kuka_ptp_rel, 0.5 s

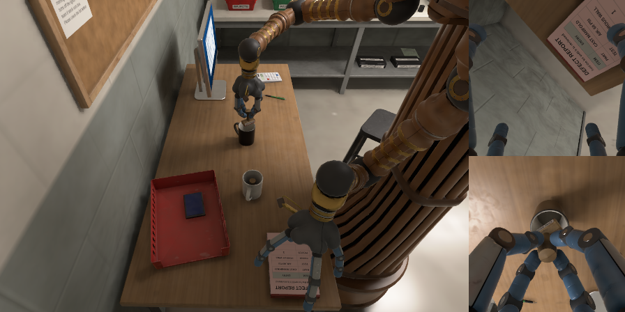R joints 58 73 -100 121 71 -91 116, 559 -228 918, -1 0 -100, 62 -79 -1, 21, tips 0 -19 180, 20 0 179, 0 22 180, -22 0 179. L joints 106 -20 -75 142 -30 -112 36, 431 450 919, 19 32 -93, 2 -95 -32, 195, tips 0 110 179, 110 0 179, 0 -110 179, -110 0 179. Torso joints 373. Camera 588 765 1670, 2 -69 -72, -100 -2 -1

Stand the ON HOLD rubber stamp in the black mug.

R: PTP_REL {A1 0.27, A2 -0.14, A3 -0.12, A4 -1.06, A5 -0.20, A6 0.38, A7 -1.23}
R: GRIP(6.6)
R: SET_index({index_x -1.0, index_y 0.8, index_z 0.1})
